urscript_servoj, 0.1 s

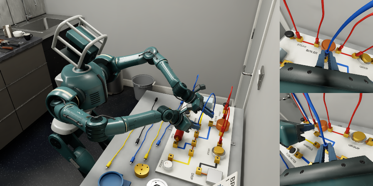R joints 102 28 -103 78 -92 32 17, 672 -38 85, 63 52 -58, 64 -77 0, 12. L joints 112 10 -124 67 -114 48 81, 726 84 85, 82 6 -58, 9 -100 1, 12. Torso joints 277. Base. Camera 749 -945 844, -32 78 -54, 93 37 -2
servoj([1.7740, 0.4884, -1.7900, 1.3619, -1.6136, 0.5507, 0.2994]) # right
rq_move(227) # right
servoj([1.9589, 0.1714, -2.1682, 1.1627, -1.9846, 0.8352, 1.4109]) # left
rq_move(227) # left
set_torso([0.277])
set_base([0.000, 0.000, 0.0000])

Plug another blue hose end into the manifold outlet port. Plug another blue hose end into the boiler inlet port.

servoj([1.7696, 0.4890, -1.7875, 1.3620, -1.6101, 0.5472, 0.2999]) # right
rq_move(254) # right
servoj([1.9574, 0.1710, -2.1690, 1.1629, -1.9854, 0.8348, 1.4111]) # left
rq_move(254) # left
